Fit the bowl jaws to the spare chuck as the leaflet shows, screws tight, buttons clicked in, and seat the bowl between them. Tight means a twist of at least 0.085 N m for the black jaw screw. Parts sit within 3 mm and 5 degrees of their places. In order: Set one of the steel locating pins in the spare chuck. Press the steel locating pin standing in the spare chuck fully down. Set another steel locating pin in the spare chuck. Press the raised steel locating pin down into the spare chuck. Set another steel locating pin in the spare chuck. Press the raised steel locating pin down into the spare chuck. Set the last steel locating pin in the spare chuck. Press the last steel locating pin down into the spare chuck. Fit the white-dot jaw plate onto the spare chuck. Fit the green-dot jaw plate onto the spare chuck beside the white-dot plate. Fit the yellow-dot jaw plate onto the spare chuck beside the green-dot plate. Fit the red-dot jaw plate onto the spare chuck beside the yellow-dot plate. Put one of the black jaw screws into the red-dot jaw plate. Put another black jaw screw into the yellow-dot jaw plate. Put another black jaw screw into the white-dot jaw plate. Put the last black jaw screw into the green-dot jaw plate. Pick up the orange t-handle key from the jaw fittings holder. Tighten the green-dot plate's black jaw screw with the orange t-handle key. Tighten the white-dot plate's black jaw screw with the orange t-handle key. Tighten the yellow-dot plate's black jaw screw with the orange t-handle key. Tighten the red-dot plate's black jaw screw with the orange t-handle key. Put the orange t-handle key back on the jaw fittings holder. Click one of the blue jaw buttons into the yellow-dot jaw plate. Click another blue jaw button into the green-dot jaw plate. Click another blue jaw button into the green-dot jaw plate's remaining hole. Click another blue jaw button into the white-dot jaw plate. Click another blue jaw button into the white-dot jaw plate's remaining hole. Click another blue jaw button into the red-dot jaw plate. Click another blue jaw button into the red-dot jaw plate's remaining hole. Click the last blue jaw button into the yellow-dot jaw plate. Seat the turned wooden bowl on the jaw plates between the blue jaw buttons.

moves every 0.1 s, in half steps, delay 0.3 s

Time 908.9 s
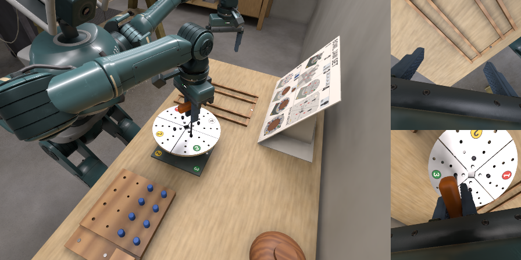C548 R502609359501600500435500576017e445558310 L531608449500600500401500485106e490572509

R500500500498388500500
R500500500498388500500
R500502502500386502500
R500500500500386502500e511520496
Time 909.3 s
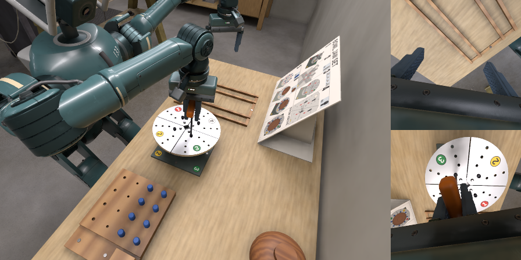C548 R503609359501600501400501506017e447563307 L531608449500600500401500485106e490572509

R500500500500388500500
R500500500498388500500
R500502500498388500500
R500504502500394502500e508518498
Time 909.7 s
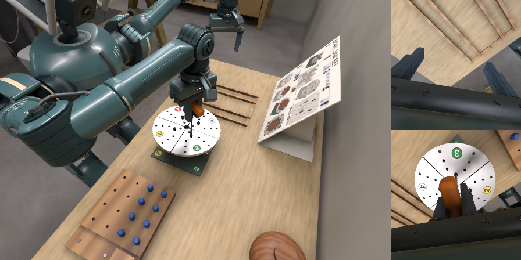C548 R503609359501600500427501432017e450568306 L531608449500600500401500485106e490572509

R500508500500432500500
R500510500500474500500
R498508500
R498504500500500502500
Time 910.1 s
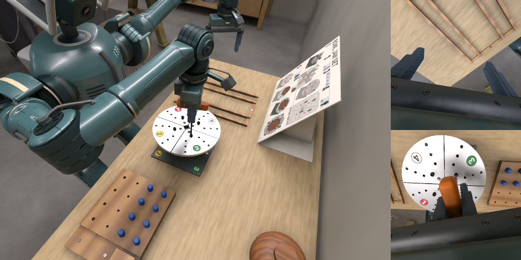C548 R503610359501600501494501400017e452572305 L531608449500600500401500485106e490572509

hold
hold
R500504500500546502500
R500504500500590502500
R498504500500612500500
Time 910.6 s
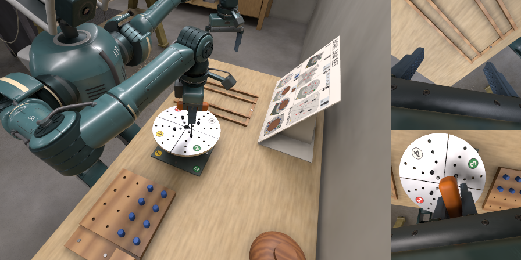C548 R503610359501600500499500400017e452573305 L531608449500600500401500485106e490572509

R498504500500616500500e488476502
R498504500500616500500
R500504500500616502500
R498504500500616502500
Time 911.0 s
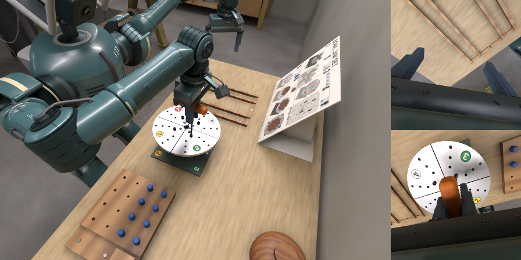C548 R503610359502600500443501418017e451571305 L531608449500600500401500485106e490572509

R498504500500616500500e487474507
R498504500500616500500
R498504500500616500500
R498504500500616500500
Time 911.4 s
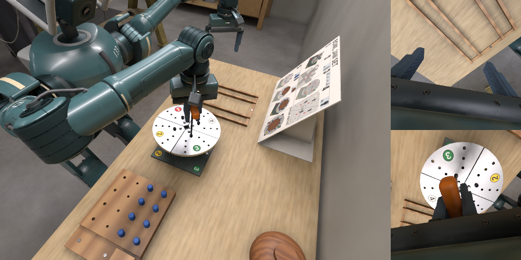C548 R503610359501600500401501486017e449567306 L531608449500600500401500485106e490572509

R498504502500614500500e486472511
R498504502502614500500
R500504502502614502500
R500504500502616502500e487472517
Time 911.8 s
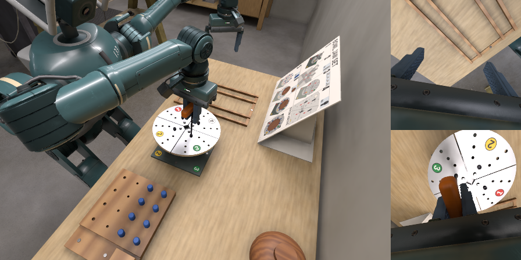C548 R503611359501600500423501563017e446561308 L531608449500600500401500485106e490572509

R500504502500616500500
R498502502500616500500
R498502502500614500500
R500502500500614500500
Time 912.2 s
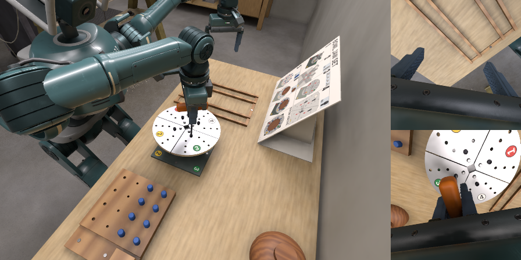C548 R503611359501600501493499600017e444556311 L531608449500600500401500485106e490572509

R500502502500614500500e485468528
R500502500500614500500
R498502500500610500500
R498502500500588502500
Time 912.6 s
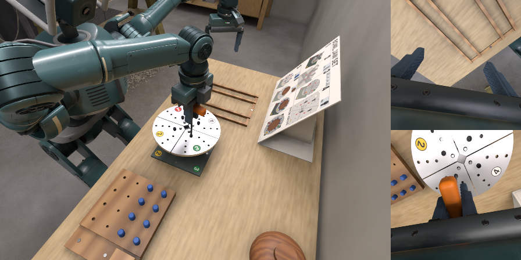C548 R503611359501600500568499573017e441550315 L530608449500600500401500485106e490572509

R498502500500564502500
R498502500500552502500
R498502500500548502500
R498502500500530502500e495490515
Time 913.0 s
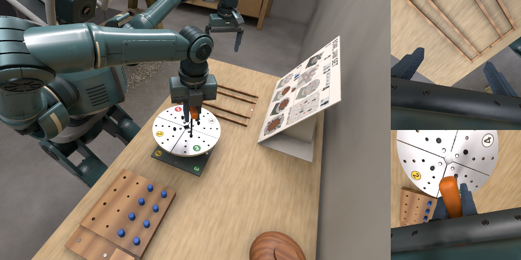C548 R503611359501600500599499512017e438544321 L531608449500600500401500485106e490572509

R498502502500512502500
hold
hold
R498490500500490500500
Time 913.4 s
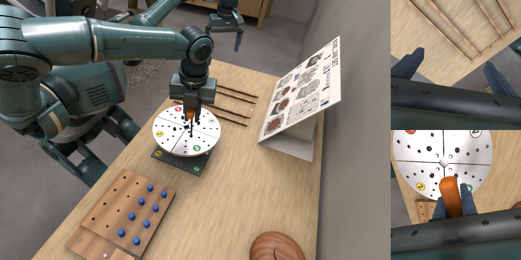C548 R503611359501600500599499486017e437542324 L531608449500600500401500485106e490572509

R498480500500472500500
R498474500500438502500
R500482500500406502500
R502492500500390502500
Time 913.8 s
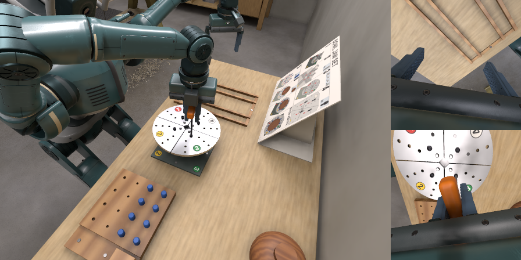C548 R503610359501600500599499490017e436541324 L531608449500600500401500485106e490572509

R500498502500388500500
R503500505502388500500
R504500507502388500500e519526486
R506500511500388502500
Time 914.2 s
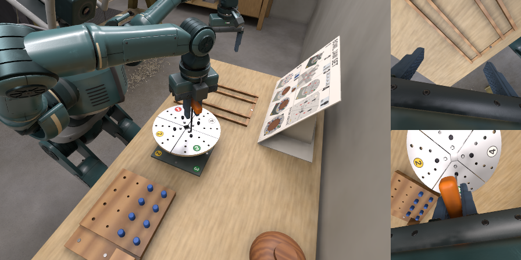C548 R502607359500600500585500553017e439545319 L531608449500600500401500485106e490572509

R507498513500388500500
R508500517500388500500
R508500517500388500500
R508502519500388502500e526522505
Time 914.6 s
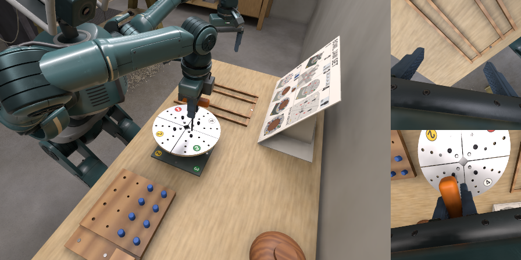C548 R503607361499600500521500598017e443551315 L531608449500600500401500485106e490572509

R508502519500388502500e524520507
R508500521500388500500e522522508
R510500518500388500500e522524508
R510500518500388500500e522524510
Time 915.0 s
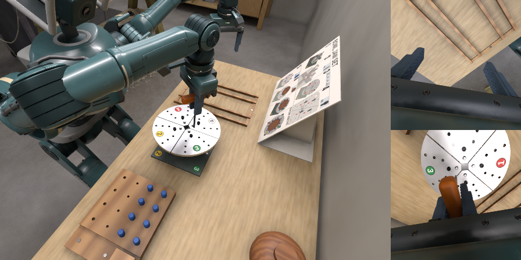C548 R505607365499600500444500583017e448557315 L531608449500600500401500485106e490572509

R508500517500388502500e522522510
R507500515500388502500e520522508
R507500515500386500500e518520506
R506500511500386500500e515522503
